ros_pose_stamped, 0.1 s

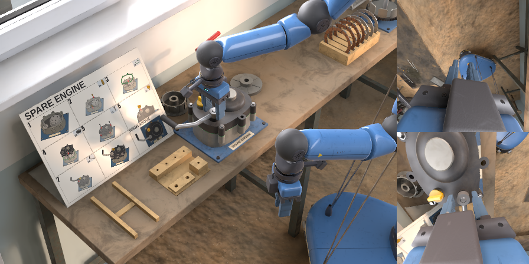R 605 -27 133, -7 -7 -100, -71 71 0, 42. L 440 355 148, 0 0 -100, 16 -99 0, 24. Base. Camera 655 1375 1402, 0 -72 -70, -100 0 0
right_pose: {position: {x: 0.6052, y: -0.0273, z: 0.1331}, orientation: {x: 0.382, y: -0.923, z: 0.021, w: 0.044}}
right_gripper: {position: 0.0422}
left_pose: {position: {x: 0.4398, y: 0.3550, z: 0.1478}, orientation: {x: -0.997, y: -0.079, z: -0.001, w: 0.002}}
left_gripper: {position: 0.0236}
base: {forward: 0.0000, left: 0.0000, turn_left: 0.000}

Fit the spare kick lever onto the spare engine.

right_pose: {position: {x: 0.6020, y: -0.0344, z: 0.1572}, orientation: {x: 0.392, y: -0.919, z: 0.021, w: 0.043}}
base: {forward: -0.0001, left: 0.0001, turn_left: 0.000}
